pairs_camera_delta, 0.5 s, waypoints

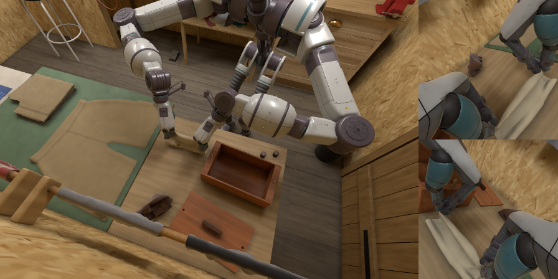R -180 -31 935, -3 49 87, 10 87 -49, 0, tips 21 46 155, 29 62 155, 6 60 154. L -24 20 916, -2 47 88, 61 -69 39, 0, tips 20 -50 153, 32 -62 155, 6 -59 152. Camera 1690, 2 -48 -88

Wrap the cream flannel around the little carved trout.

R: position x=+6 y=-12 z=+39 rotation rx=+0.6 ry=+0.0 rz=-0.4 grip=+1 thumb thumb_x=+5 thumb_y=+34 thumb_z=-14 index index_x=-1 index_y=-21 index_z=-9 middle middle_x=+0 middle_y=-9 middle_z=-5 | L: position x=+8 y=-12 z=+36 rotation rx=+0.1 ry=+0.1 rz=+0.0 thumb thumb_x=+5 thumb_y=-30 thumb_z=-13 index index_x=-4 index_y=+21 index_z=-9 middle middle_x=+0 middle_y=+6 middle_z=-3
